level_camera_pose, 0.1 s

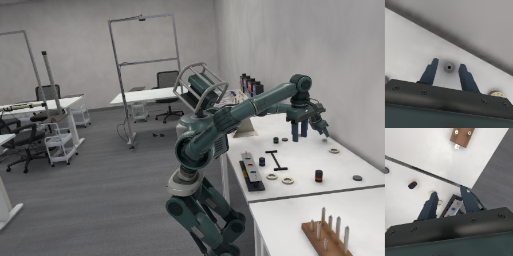R 375 418 1005, 1 100 1, -79 1 -62, 49. L 778 696 1671, 49 85 17, 32 0 -95, 45. Base. Camera 747, -3 32 95, 99 11 0
R594605501501600501421501438049 L695674668549585517532500405045 B500500500

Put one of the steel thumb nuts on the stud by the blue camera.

L695676667549585517531500405045
